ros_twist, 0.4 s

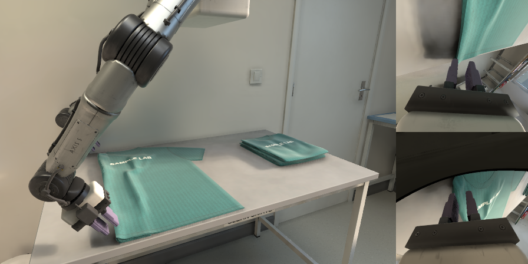R 372 -371 59, -57 0 -82, -82 0 57, 19. L 372 254 58, -57 0 -82, -82 0 57, 19. Base. Camera 391 831 449, -40 -87 -28, -91 41 0

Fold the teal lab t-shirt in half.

right_twist: {linear: {x: -0.010, y: 0.001, z: 0.005}, angular: {x: 0.01, y: -0.03, z: 0.00}}
right_gripper: {position: 0.052}
left_twist: {linear: {x: -0.009, y: 0.000, z: 0.005}, angular: {x: 0.00, y: -0.03, z: 0.00}}
left_gripper: {position: 0.051}
cmd_vel: {linear: {x: 0.000, y: 0.000}, angular: {z: 0.000}}
